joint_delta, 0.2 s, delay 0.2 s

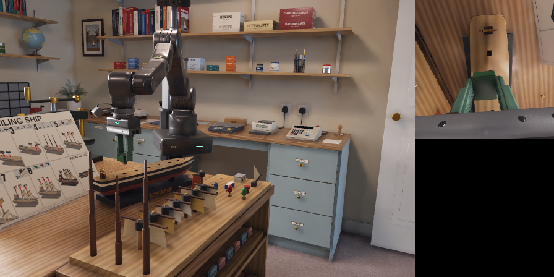R joints 24 64 42 1 74 32, 673 -336 149, 0 2 -100, -83 -56 -1, 33. Torso joints 488. Base. Camera 1761 -411 403, -94 30 -18, 30 95 3

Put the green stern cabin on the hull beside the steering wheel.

R521552426498521490490
